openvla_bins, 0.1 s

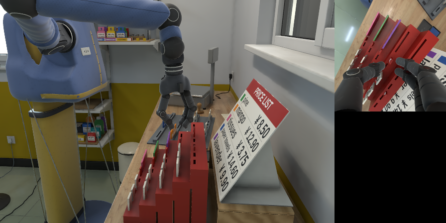R 36 39 995, 7 94 33, 90 -20 38, 26, tips 0 -25 177, 15 24 178, -15 23 178. Base. Camera 586, -1 -95 -30

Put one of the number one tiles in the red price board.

129 127 136 128 114 124 44 128 128 128 128 128 128 128 128 128 128 128 128
